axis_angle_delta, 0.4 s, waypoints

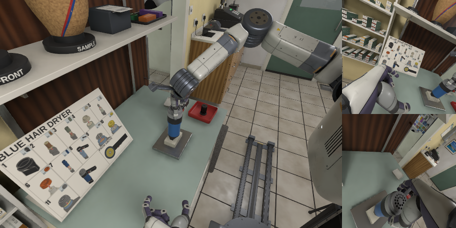R 601 -96 206, 0 0 -100, 47 -88 0, 72, tips 15 3 124, 24 90 126, 6 90 125, -10 40 66, -21 39 60. L 449 278 233, 30 -81 -50, -94 -35 0, 52, tips 15 -1 124, 15 -92 125, 6 -43 75, -10 -40 66, -22 -39 59. Base. Camera 364 458 688, 32 -70 -64, -90 -44 3

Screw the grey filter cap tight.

right position: -0.1 0.0 0.0; rotation: 0.00 0.00 1.00 51.0; gripper: 7.2; thumb: 0.0 0.0 0.0; index: 0.0 0.0 0.0; middle: 0.0 0.0 0.0; ring: 0.0 0.0 0.0; little: 0.0 0.0 0.0
left position: 0.0 0.0 0.0; gripper: 5.2; thumb: 0.0 0.0 0.0; middle: -0.1 0.0 -0.1; ring: 0.0 -0.1 -0.1; little: 0.0 0.0 0.0
base: 0.0 0.0 0.0
